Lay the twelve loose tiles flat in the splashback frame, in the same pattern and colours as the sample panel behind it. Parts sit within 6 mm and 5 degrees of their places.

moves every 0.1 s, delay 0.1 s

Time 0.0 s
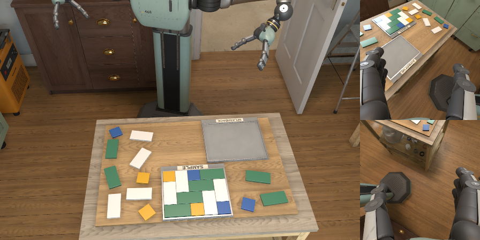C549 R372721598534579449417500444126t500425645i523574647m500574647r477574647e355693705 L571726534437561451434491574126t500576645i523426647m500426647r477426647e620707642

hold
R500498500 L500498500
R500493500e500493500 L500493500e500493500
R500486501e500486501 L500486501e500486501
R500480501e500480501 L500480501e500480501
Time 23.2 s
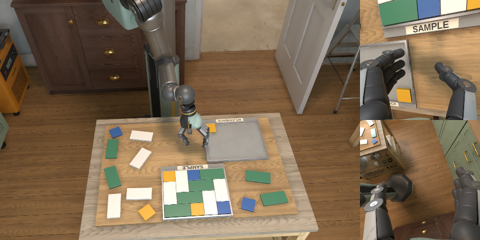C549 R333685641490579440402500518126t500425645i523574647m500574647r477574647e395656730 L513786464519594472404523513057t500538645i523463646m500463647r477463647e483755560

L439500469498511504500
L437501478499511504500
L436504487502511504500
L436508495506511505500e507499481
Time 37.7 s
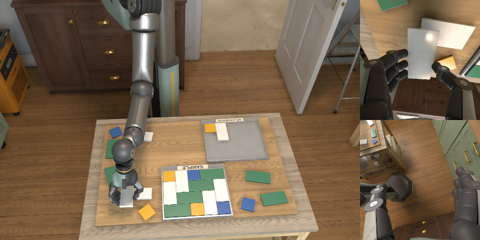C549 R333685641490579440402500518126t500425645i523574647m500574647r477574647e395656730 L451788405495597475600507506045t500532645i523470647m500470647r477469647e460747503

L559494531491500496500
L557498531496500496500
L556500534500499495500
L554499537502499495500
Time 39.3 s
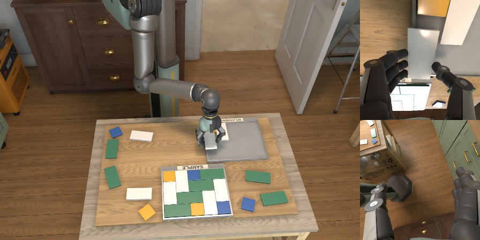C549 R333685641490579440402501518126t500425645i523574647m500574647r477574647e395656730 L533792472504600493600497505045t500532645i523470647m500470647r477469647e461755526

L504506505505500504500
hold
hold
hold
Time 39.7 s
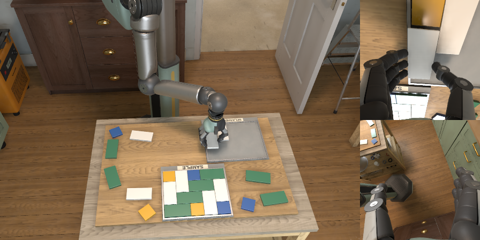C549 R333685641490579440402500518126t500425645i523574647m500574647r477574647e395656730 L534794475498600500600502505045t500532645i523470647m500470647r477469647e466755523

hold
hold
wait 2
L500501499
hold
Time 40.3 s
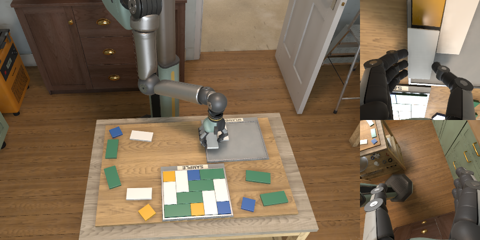C549 R333685641490579440402500518126t500425645i523574647m500574647r477574647e395656730 L534794475498600500600502505045t500532645i523470647m500470647r477469647e466755523

hold
hold
L501504501500499500500
L502508503
L502508503
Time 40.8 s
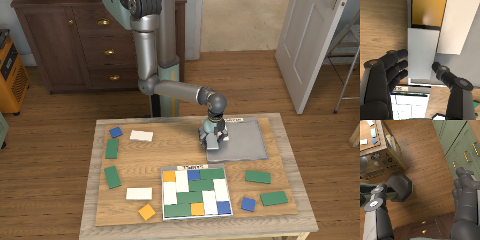C549 R333685641490579440402500518126t500425645i523574647m500574647r477574647e395656730 L534795475498600500600502505045t500532645i523470647m500470647r477469647e466755524

L502504502
L502502503
L503501504t500491498i500505499m500505499r500505499
L503501503t500497500i500502500m500502500r500502500
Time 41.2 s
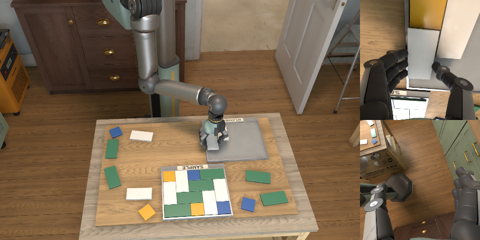C549 R333685641490579440402500518126t500425645i523574647m500574647r477574647e395656730 L535797476498600500600502506045t500532645i523470647m500470647r477469647e466755525

Lt500501500i500499500m500499500r500499500
L500501500
Lt500501500i500499500m500499500r500499500
Lt500503500i500497500m500497500r500497500
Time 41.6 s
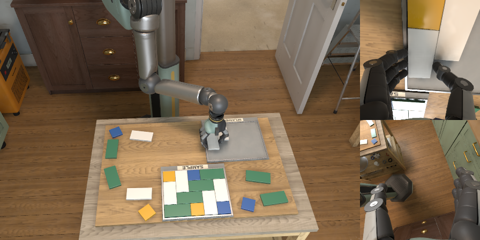C549 R333685641490579440402500518126t500425645i523574647m500574647r477574647e395656730 L535798477498600500600502506047t500533645i523469647m500469647r477469647e466756526

Lt500505500i500494500m500494500r500494500
Lm500495500r500495500
hold
hold
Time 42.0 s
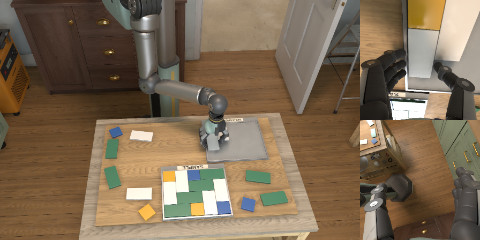C549 R333685641490579440402500518126t500425645i523574647m500574647r477574647e395656730 L535798477498600500600502506054t500537645i523464647m500464647r477464647e466756526

L501496500
L501492500
L500494500e503501506
L500498500e506503515
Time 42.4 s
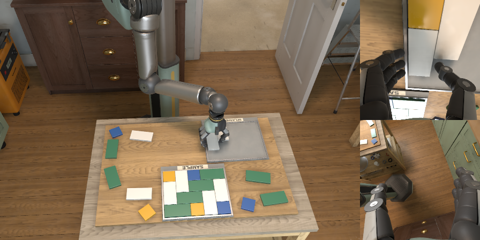C549 R333685642490579440402500518126t500425645i523574647m500574647r477574647e395656730 L535796477498600500600502506056t500538645i523463647m500464647r477463647e466755525

Le508503517
Le508503516
Le509502515
Le510501514
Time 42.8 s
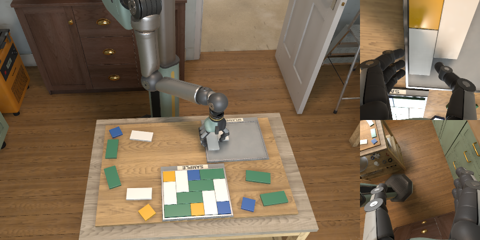C549 R333685642490579440402500518126t500425645i523574647m500574647r477574647e395656730 L535796477498600500600502506057t500538645i523463647m500463647r477463647e469757532

Le511500513
Le512500513
L500497499t500501500m500499500r500499500e510500511
L498489498498500498500e504500507
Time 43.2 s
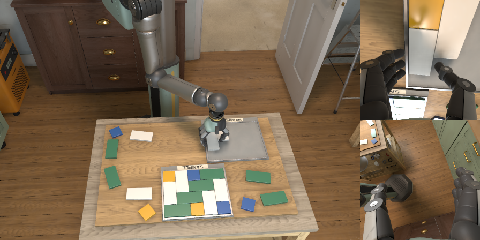C549 R333685641490579440402500518126t500425645i523574647m500574647r477574647e395656730 L535796477498600500600502506057t500538645i523463647m500463647r477463647e474757538

L493483494495500496500e495501507
L483481485491500493500
L471483476488500491500
L459489469486501492500
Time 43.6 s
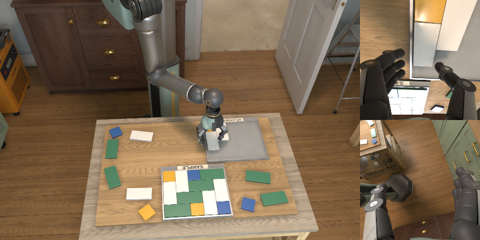C549 R333685642490579440402500518126t500425645i523574647m500574647r477574647e395656730 L532790473505600492600496506058t500539645i523463647m500463647r477463647e472757542

L451496467487501495500
L446499468489501498500
L446500472491502502500
L443501476494502505500
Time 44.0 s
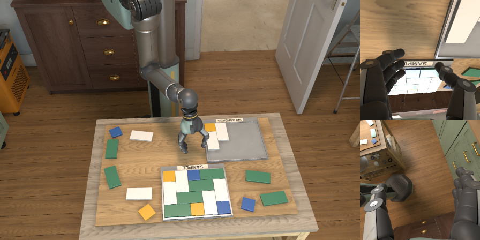C549 R333685642490579440402501518126t500425645i523574647m500574647r477574647e395656730 L511786459513596474599489506058t500539645i523463647m500463647r477463647e465757551

L441501480497502506500
L439501486499502506500
L439500492499502506500
L440500497499502507500
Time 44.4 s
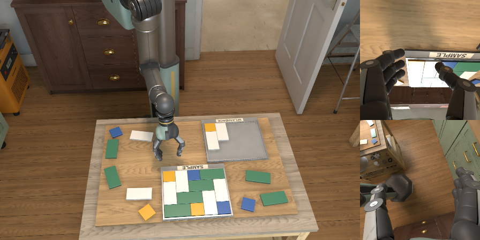C549 R333685641490579440402501518126t500425645i523574647m500574647r477574647e395656730 L484786451505595468600496504058t500539645i523463647m500463647r477463647e465757554

L438500502500502507500e504499505
L438500508501502507500e509499506
L441502514502502507500e509499505
L443504518505502506500e508500499
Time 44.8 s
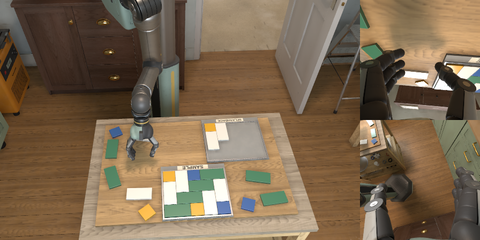C549 R333685642490579440402501518126t500425645i523574647m500574647r477574647e395656730 L456786452495595468600506502058t500539645i523463647m500463647r477463647e469757556

L446507520509502503500e507501490
L453511521514501500500e501502480
L462513519517501497500e493503474
L472513515516501495500
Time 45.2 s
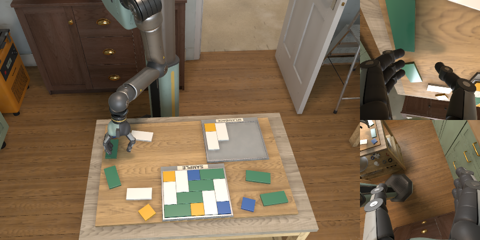C549 R333685642490579440402501518126t500425645i523574647m500574647r477574647e395656730 L432790462491598480600510501058t500539645i523463647m500463647r477463647e474757552

L482512511513500495500
L491509506508500497500
L498505502504500499500
hold
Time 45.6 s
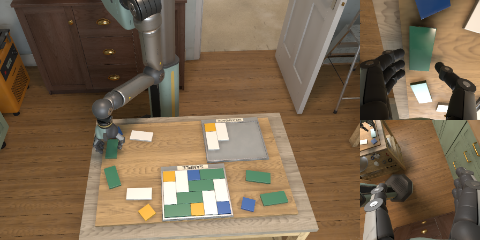C549 R333685641490579440402501518126t500425645i523574647m500574647r477574647e395656730 L423795467498600499600502501058t500539645i523463647m500463647r477463647e470757543

L501500500
hold
hold
L501506499
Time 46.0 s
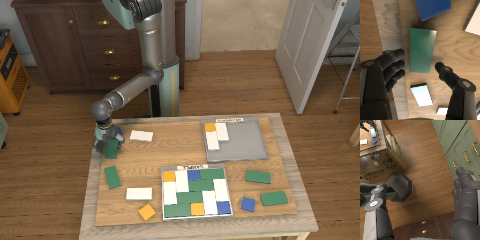C549 R333685642490579440402501518126t500425645i523574647m500574647r477574647e395656730 L423795468498600500600502501058t500539645i523463647m500463647r477463647e469758543

L502513499
L502513500
L501509500t500498500i500502500m500502500r500502500
L501505500t500497500i500501500m500501500r500501500
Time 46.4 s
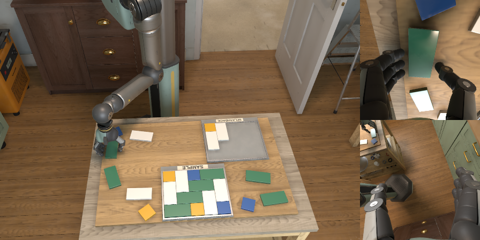C549 R333685642490579440402501518126t500425645i523574647m500574647r477574647e395656730 L423800468498600500600502501058t500539645i523463647m500463647r477463647e469758544

L501502500t500494499i500503500m500503500r500503500
L502502500t500497500i500503500
Lt500495500i500505500m500505500r500505500
L501502499t500495500i500505500m500505500
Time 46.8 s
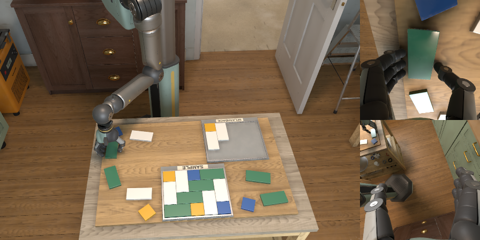C549 R333685642490579440402501518126t500425645i523574647m500574647r477574647e395656730 L423801468498600500600502501053t500536645i523466647m500465647r477464647e469758544

Li500505500m500505500r500505500
Lt500495500i500504500m500504500r500505500
Lt500499500i500501500m500501500r500501500
Lt500494499i500502499m500502499r500501499
Lt500490498i500505499m500504499r500503499
L501502500t500487497i500506499m500506499r500505499
L501497500
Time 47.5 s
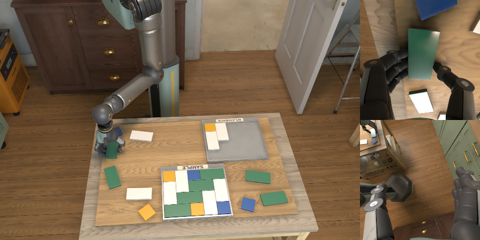C549 R333685642490579440402501518126t500425645i523574647m500574647r477574647e395656730 L423801468499600500600501501046t500534645i523470646m500470646r477469646e469758544

L501491500t500487498i500507499m500506499r500506499
L503485498499499501500m500507499
L507481496497498502500
L518479489492494504500
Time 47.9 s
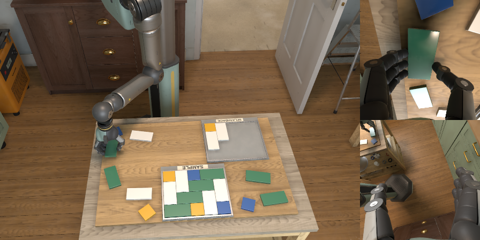C549 R333685641490579440402501518126t500425645i523574647m500574647r477574647e395656730 L423797467498600499600502502045t500533645i523470647m500470646r477470646e469758543

L531479482486489507500
L545482477484484507500
L556485473485481505500
L562490474488479503500
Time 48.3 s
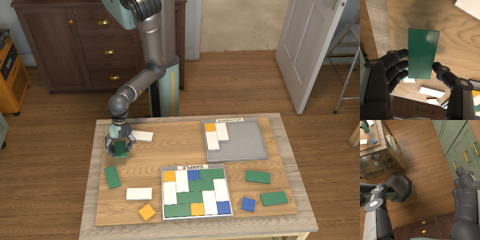C549 R333685642490579440402501518126t500425645i523574647m500574647r477574647e395656730 L439788458491597478597514520045t500533645i523470647m500470647r477470646e472757551

L563495477492478501500
L564498481496478500500
L567500485498478500500
L568500491499479500500
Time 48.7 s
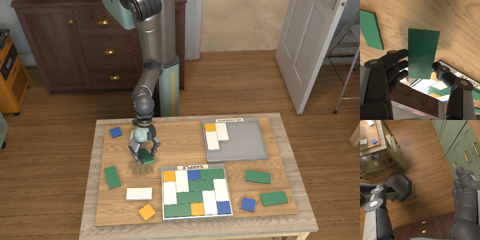C549 R333685642490579440402501518126t500425645i523574647m500574647r477574647e395656730 L467786448498594466585519548045t500533645i523470647m500470647r477470646e469757554

L568499496500479500500
L568499500500478500500
L568500505499478500500
L567500510499479500500
